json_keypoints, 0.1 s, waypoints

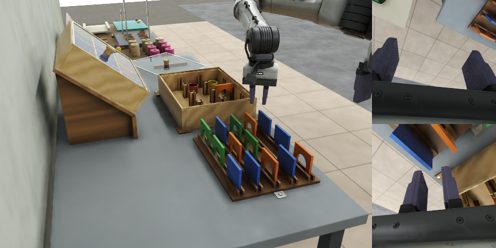R 325 -325 912, 0 0 -100, 69 -73 0, 24. L 436 107 1082, 0 0 -100, 0 -100 0, 94. Base. Camera 1001 388 1330, -45 -76 -46, -85 52 -2
{"right": {"points": [325.0, -324.7, 1032.3, 309.8, -309.0, 912.3, 339.9, -340.9, 912.4]}, "left": {"points": [435.9, 106.6, 1201.9, 435.8, 49.7, 1081.9, 435.8, 163.7, 1082.0]}, "base": [0.0, 0.0, 0.000]}

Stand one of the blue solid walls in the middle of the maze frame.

{"right": {"points": [348.6, -209.9, 1032.3, 327.6, -202.7, 912.4, 368.7, -217.9, 912.3]}, "left": {"points": [435.9, 106.8, 1201.8, 435.9, 49.8, 1081.8, 435.9, 163.8, 1081.8]}, "base": [-0.2, 0.1, 0.000]}
